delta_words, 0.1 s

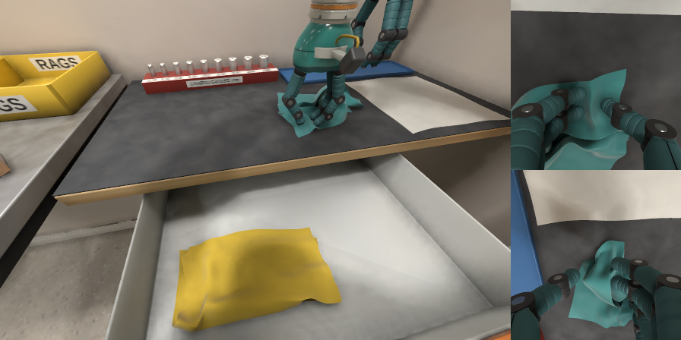R 226 103 416, 1 100 0, 20 0 -98, 34, tips 0 -26 146, 12 25 146, -12 24 147. L 104 183 307, 2 100 -1, -98 2 -18, 16, tips 0 14 145, 12 -18 147, -12 -20 146. Base. Head -12 48. Camera 1040, 0 74 67, 100 0 0

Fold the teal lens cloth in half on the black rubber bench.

R right 0 close 1t500500500i500500500m500500500 L left 3 down 3 near 1 tipleft 1 close 5t500495500i500501500m500499500 B500500500 E500500
